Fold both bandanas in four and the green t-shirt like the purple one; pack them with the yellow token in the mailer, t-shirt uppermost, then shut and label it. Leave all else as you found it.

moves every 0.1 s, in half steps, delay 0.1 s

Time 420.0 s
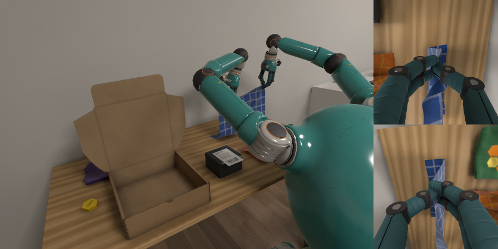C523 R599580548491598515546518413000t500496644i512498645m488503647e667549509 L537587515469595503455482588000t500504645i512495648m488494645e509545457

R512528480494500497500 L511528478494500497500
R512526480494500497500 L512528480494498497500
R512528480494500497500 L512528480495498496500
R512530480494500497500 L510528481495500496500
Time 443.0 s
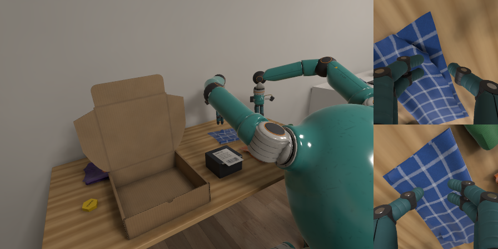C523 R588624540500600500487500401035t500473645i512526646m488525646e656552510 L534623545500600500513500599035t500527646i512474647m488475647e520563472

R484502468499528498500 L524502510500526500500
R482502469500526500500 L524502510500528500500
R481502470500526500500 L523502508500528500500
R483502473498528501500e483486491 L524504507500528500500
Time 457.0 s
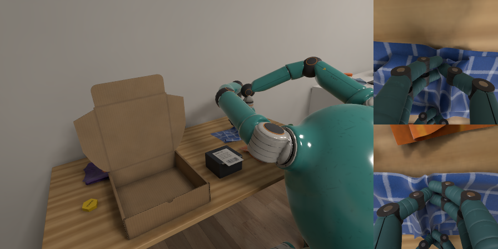C523 R569635521500600500407500464000t500487644i512498644m488497645e636550504 L558635548500600500593500536000t500513643i512502644m488501645e533571478

L499500498t500509501i500479502m500480501
Lt500516502i500475502m500478501
Lt500517503i500476502m500475502
Lt500509501i500487501m500486501
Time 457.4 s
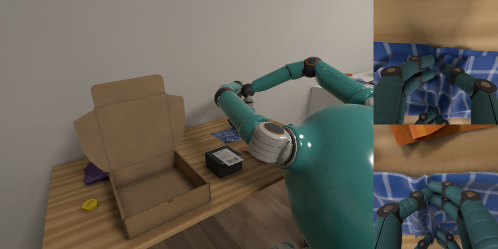C523 R569635521500600500407500464000t500487644i512498644m488497645e636550504 L558635547500600501593500536016t500519644i512486646m488487646e532570478

hold
hold
L500500504
L499502507
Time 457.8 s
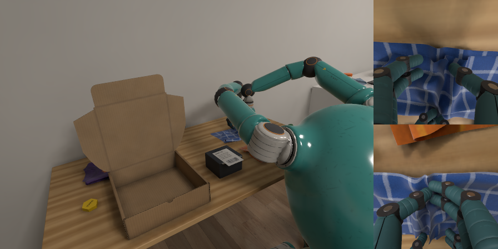C523 R569635521500600500407500464000t500487644i512498644m488497645e636550504 L558635547500600501593500536038t500528645i512473647m488473647e532570478

L499502510
L499502510
L499504510
L499506510
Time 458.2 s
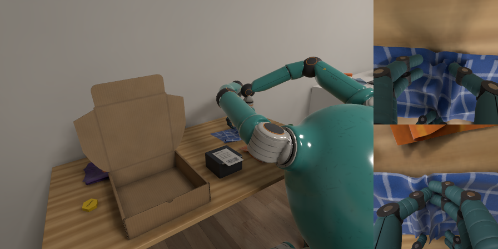C523 R569635521500600500407500464000t500487644i512498644m488497645e636550504 L558635549500600501593500535038t500528645i512473647m488473647e534571479

L498506508
L498504505
L499502503
hold
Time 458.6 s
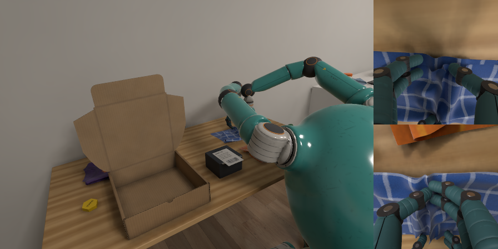C523 R569635521500600500407500464000t500487644i512498644m488497645e636550504 L557636551500600501594500535038t500528645i512473647m488473647e536573479

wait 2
L500506500
L498512501
L499516503
L501514502
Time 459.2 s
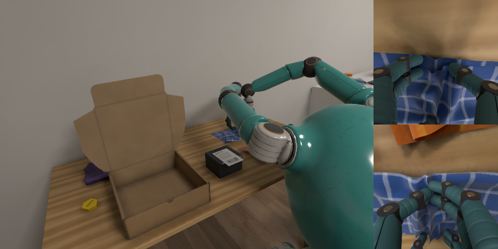C523 R569635521500600500407500464000t500487644i512498644m488497645e636550504 L557637551500600501593500535038t500528645i512473647m488473647e536574480

L500514500
L500514500
L500512500
hold
L500510500m500500501
hold
Lt500500501
hold
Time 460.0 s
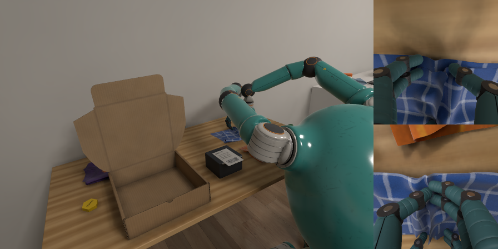C523 R569635521500600500407500464000t500487644i512498644m488497645e636550504 L557638551499600501593500536038t500528646i512473646m488473646e537574480

hold
Lm500500501
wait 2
Lt500494500i500505500m500504501
Lm500505500
L500510500t500494500i500505500
Lt500494500i500505500m500505500
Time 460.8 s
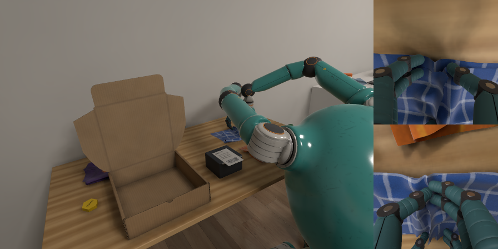C523 R569635521500600500407500464000t500487644i512498644m488497645e636550504 L557638551500600501593500536031t500524646i512476647m488475647e537574480

Lt500495500i500505500m500504500
L500510500t500495500i500505500m500504500
Lt500495500i500505500m500504500
Lt500495500i500505500m500504500
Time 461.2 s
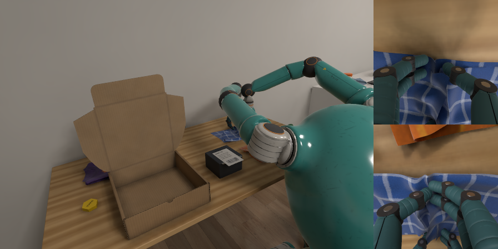C523 R569635521500600500407500464000t500487644i512498644m488497645e636550504 L557638551500600501593500536020t500518646i512482647m488479646e537574480

Lt500495500i500505500m500504501
Lt500495500i500505500m500504501
Lt500495500i500505500m500504500
Lt500495500i500505500m500504500
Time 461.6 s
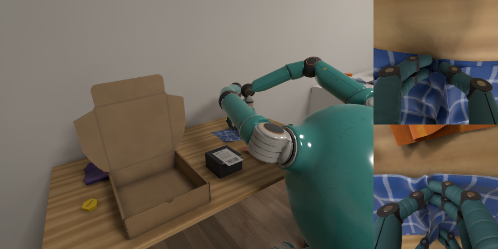C523 R569635521500600500407500464000t500487644i512498644m488497645e636550504 L557638551500600501593500536010t500512646i512487647m488484646e537574480

Lt500494500i500505500m500504501
Lt500494500i500506500
Lt500493499i500506500m500505500
Lt500493499i500506500m500506500
